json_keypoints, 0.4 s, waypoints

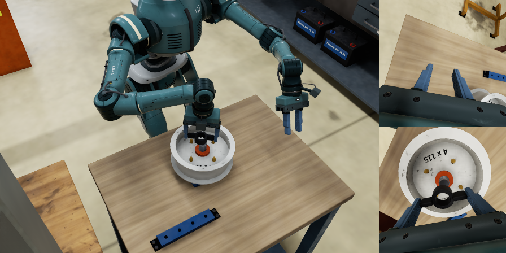R 473 -238 186, -1 -1 -100, 76 65 -2, 91. L 670 7 204, 48 -29 -83, -21 -95 22, 42. Base. Camera 1050 -805 1137, -50 44 -75, 66 75 0
{"right": {"points": [473.6, -236.3, 306.0, 430.8, -274.4, 186.8, 514.5, -201.9, 185.1]}, "left": {"points": [612.6, 41.8, 303.5, 663.8, -22.6, 210.9, 676.6, 36.1, 197.6]}, "base": [0.0, 0.0, 0.000]}

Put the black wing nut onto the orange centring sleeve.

{"right": {"points": [470.6, -224.1, 291.6, 433.4, -260.7, 172.3, 506.5, -191.1, 170.8]}, "left": {"points": [612.6, 41.8, 303.5, 663.8, -22.6, 210.9, 676.6, 36.0, 197.6]}}
